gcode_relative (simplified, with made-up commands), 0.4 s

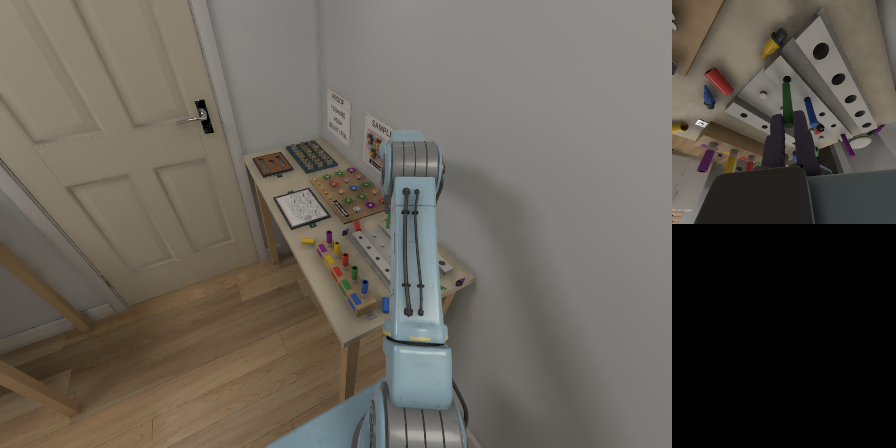R 587 -334 81, -12 6 -99, -50 -87 0, 10. Camera 15 147 664, 67 -34 -66, -45 -89 0

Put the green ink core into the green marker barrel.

G91 G1 X-36.5 Y54.0 Z34.5 A0.0 B0.0 C0.0 S7.1
